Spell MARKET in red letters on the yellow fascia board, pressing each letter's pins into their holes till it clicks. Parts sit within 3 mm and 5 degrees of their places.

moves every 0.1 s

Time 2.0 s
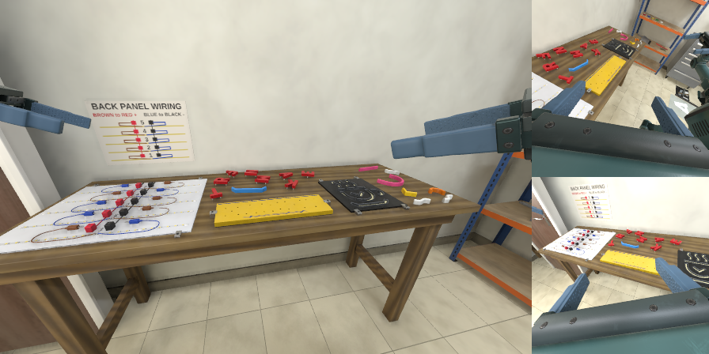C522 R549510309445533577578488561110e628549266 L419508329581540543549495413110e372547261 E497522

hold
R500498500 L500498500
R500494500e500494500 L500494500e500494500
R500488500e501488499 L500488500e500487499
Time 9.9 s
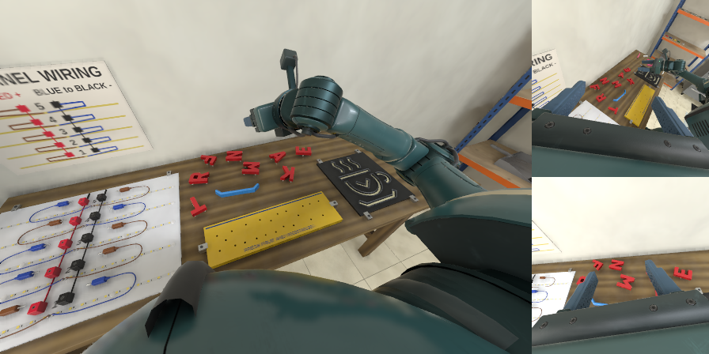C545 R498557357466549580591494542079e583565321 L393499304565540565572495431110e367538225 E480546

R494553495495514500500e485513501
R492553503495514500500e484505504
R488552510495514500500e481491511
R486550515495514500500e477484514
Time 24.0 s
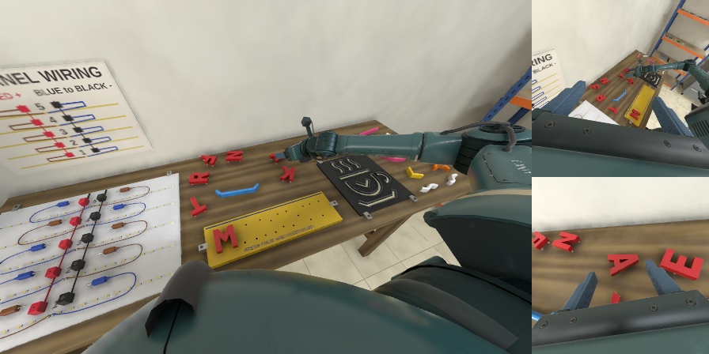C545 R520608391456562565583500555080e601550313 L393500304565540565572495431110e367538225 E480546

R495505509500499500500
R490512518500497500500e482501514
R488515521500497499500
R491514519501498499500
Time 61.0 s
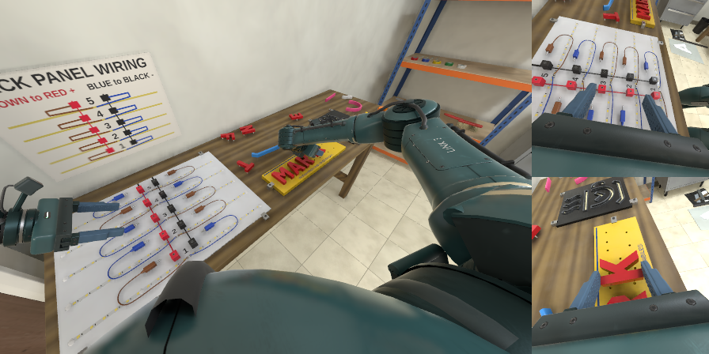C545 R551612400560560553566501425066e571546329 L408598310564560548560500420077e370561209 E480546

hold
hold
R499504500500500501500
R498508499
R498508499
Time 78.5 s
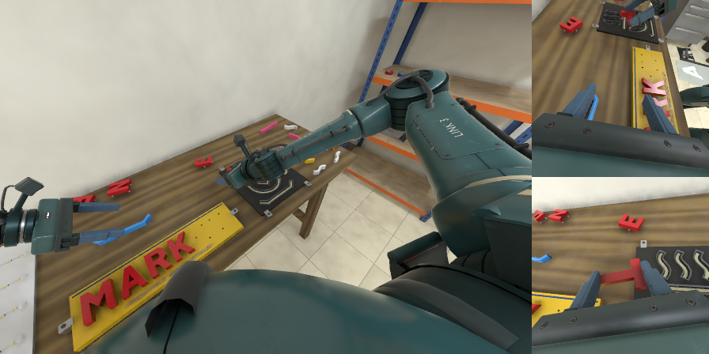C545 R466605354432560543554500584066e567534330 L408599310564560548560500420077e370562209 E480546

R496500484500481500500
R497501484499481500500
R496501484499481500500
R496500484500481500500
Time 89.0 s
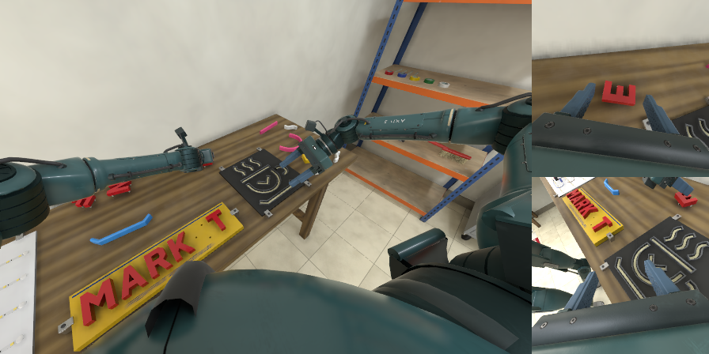C545 R515598348423560479473500596077e606536310 L435612388479559578596500527080e412547285 E480546

L495515523500495499500
L496514516500497500500
L498514510
L499514504
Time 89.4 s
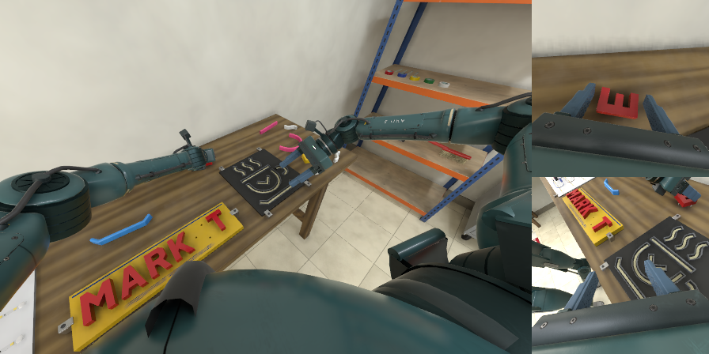C545 R515598348423560479473500596077e606536310 L434618394476559577595500530080e421554288 E480546

L500513501
L500508500
hold
hold
hold
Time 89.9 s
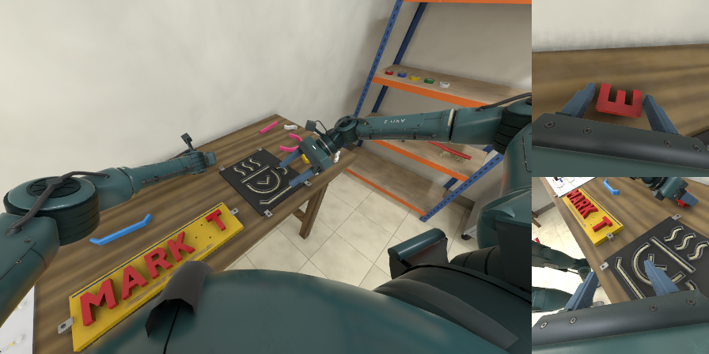C545 R515598348423560479473500596077e606536310 L434621394476559577596500530080e423556288 E480546

L500500500500500500460
L500500500500500500460
L500500500500500500460
L500500500500500500460
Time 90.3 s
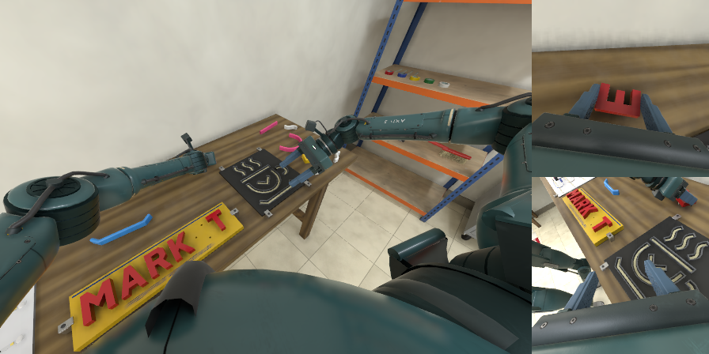C545 R515598348423560479473500596077e606536310 L434621394476559577596500530066e423556288 E480546

L500500500500500500490
L500500500500500500490
L500500500500500500490
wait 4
L500489500
L500478499500502500500
L502469495500507500500
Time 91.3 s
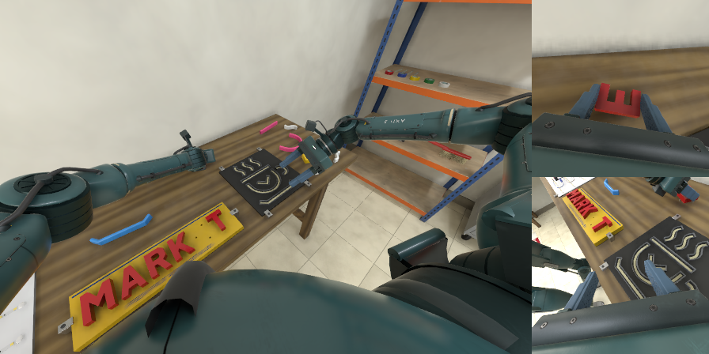C545 R515598348423560479473500596077e606536310 L434616394477559577596500529066e420553288 E480546

L505469488500512500500e468471492
L508474475500516500500e460468485
L511484462499518500500e456475478
L512491455499519499500
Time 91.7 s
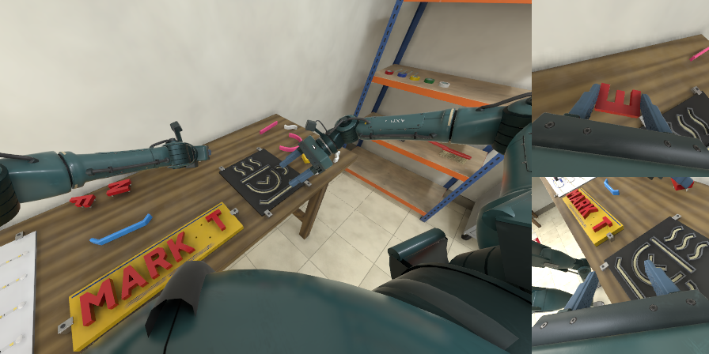C545 R515598348423560479473500596077e606536310 L437605384493559580600500508066e404541282 E480546

L512495454500519499500
L512498453500519500500
L513499453500519500500
L513500452499519500500
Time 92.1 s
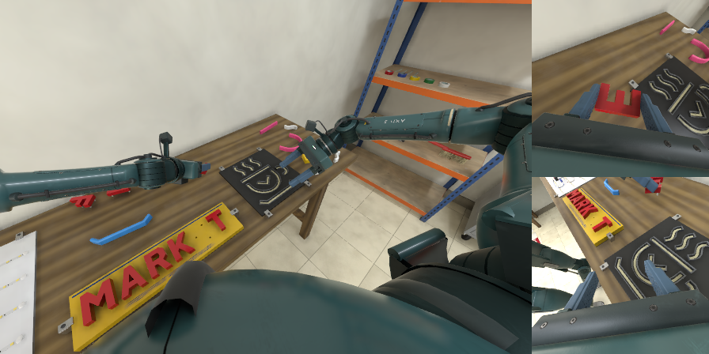C545 R515598348423560479473500596077e606536310 L442604364516559579598500480066e389538270 E480546

L513501453499519500500
L513502452500519500500
L513502451500519499500
L512503452500519499500
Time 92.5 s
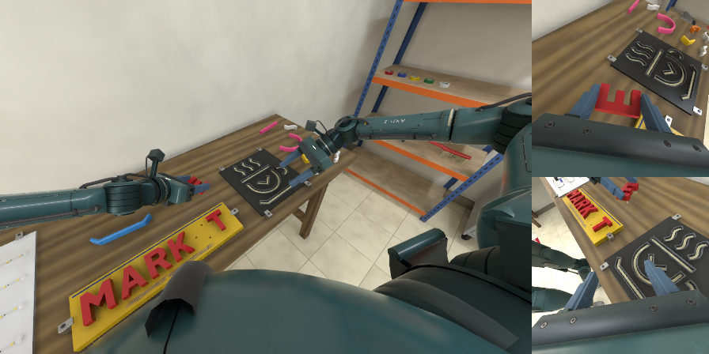C545 R515598348423560479473500596077e606536310 L447604344536559572589500455066e380535259 E480546

L512504451500519500500
L512505451499519500500
L512506452499518500500
L510508458500516500500
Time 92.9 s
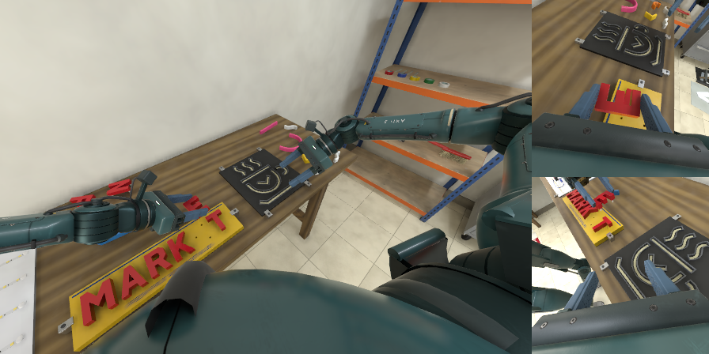C545 R515598348423560479473500596077e606536310 L452606324554560560574500433066e375532249 E480546

L508510465500512500500
L505514476499507500500
L502516485
L501510494
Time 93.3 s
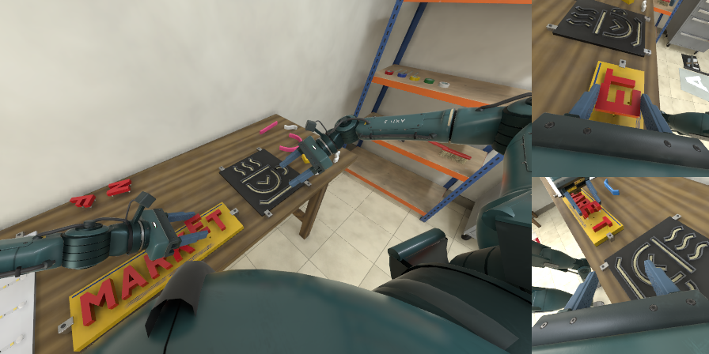C545 R515598348423560479473500596077e606536310 L454611313560560553566500425066e373535245 E480546

hold
L500500500
hold
L500501500
L500503502501499499500
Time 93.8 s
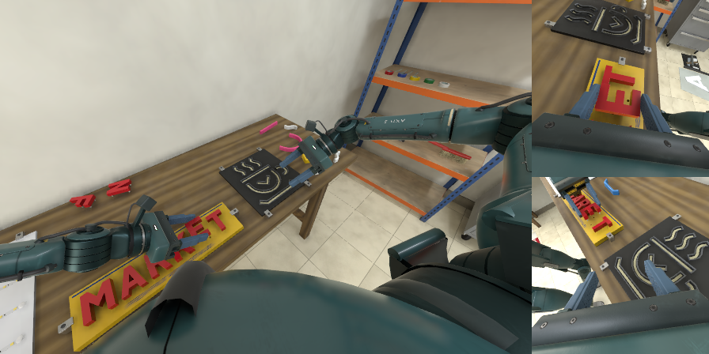C545 R515598348423560479473500596077e606536310 L454612312560560553566500425066e373536245 E480546

L499506504
L499507503
L500506501
L501505500
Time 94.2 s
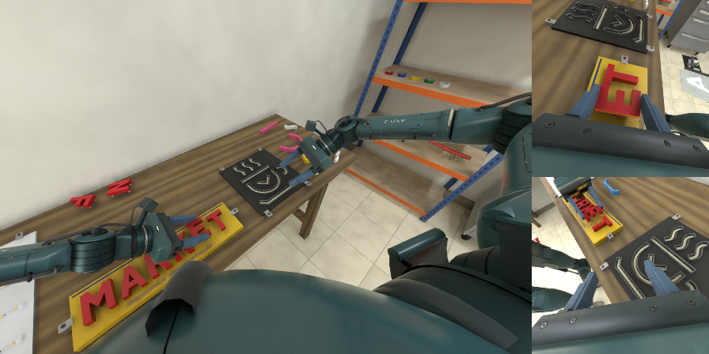C545 R515598348423560479473500596077e606536310 L454615313560559553566500425066e372540245 E480546

L500505500
L500505500
L500504500
L500505500
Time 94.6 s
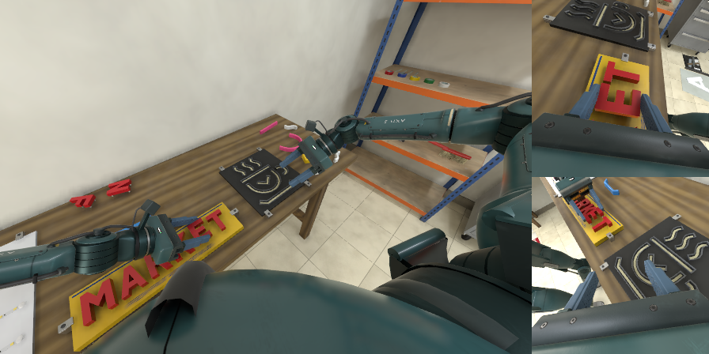C545 R515598348423560479473500596077e606536310 L454617313560559554566500425066e372542245 E480546

L500506500
hold
L500501500
hold
hold
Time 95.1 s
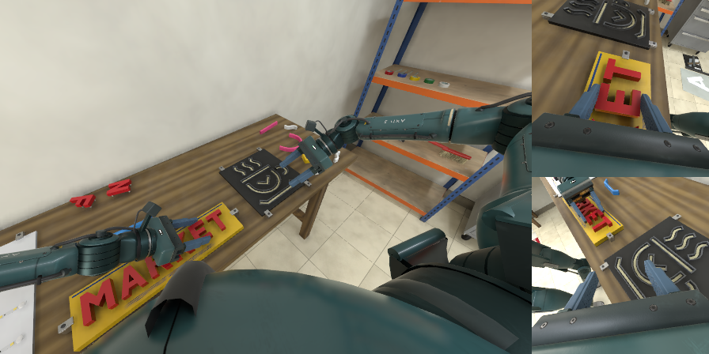C545 R515598348423560479473500596077e606536310 L454619313560559553566500425066e372543245 E480546

L501505501
L501510501
L502512502499500501500
L502516502498499502500
